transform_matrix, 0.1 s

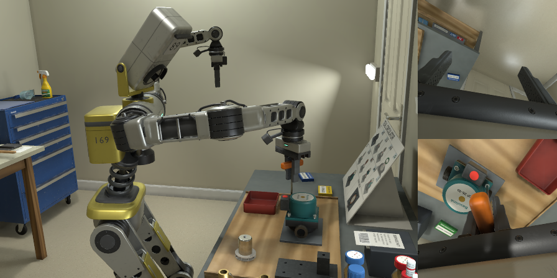R 524 -143 173, 0 0 -100, -48 88 0, 17. L 311 448 404, 0 0 -100, 0 100 0, 110. Base. Camera 288 -1325 615, -1 97 -25, 100 0 -4
right matrix: -0.877 -0.480 -0.001 0.524 -0.480 0.877 0.000 -0.143 0.000 0.001 -1.000 0.173; gripper: 0.017
left matrix: -1.000 -0.002 0.000 0.311 -0.002 1.000 -0.001 0.448 0.000 -0.001 -1.000 0.404; gripper: 0.110
base: 0.000 0.000 0.000

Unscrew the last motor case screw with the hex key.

right matrix: -0.994 -0.108 0.000 0.525 -0.108 0.994 0.001 -0.144 0.000 0.001 -1.000 0.176; gripper: 0.000
